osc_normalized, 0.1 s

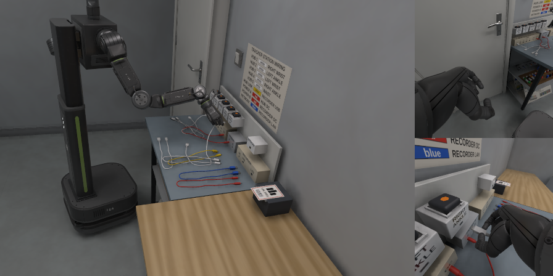R 501 -609 122, 52 -11 -85, -22 -97 -1, 3, tips 15 28 91, 15 48 92, 6 38 53, -8 36 47, -18 35 43. L 272 316 180, -14 -51 -85, -97 26 0, 15, tips 14 -20 90, 14 -58 91, 6 -37 62, -8 -34 56, -18 -33 50. Base. Camera -400 -1719 843, 52 70 -49, 83 -54 10

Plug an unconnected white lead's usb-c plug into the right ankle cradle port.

[0.009, -0.001, 0.000, 0.000, 0.000, 0.000, 1.00, 0.000, 0.000, 0.000, 0.000, 0.000, 0.000, 0.000, 0.000, 0.000, 0.000, 0.000, 0.000, 0.000, 0.000, 0.000, 0.000, 0.000, 0.000, 0.000, 0.000, 0.000, 0.64, 0.000, 0.000, 0.000, 0.000, 0.000, 0.000, 0.000, 0.000, 0.000, 0.000, 0.000, 0.000, 0.000, 0.000, 0.000, 0.000, 0.000, 0.000]
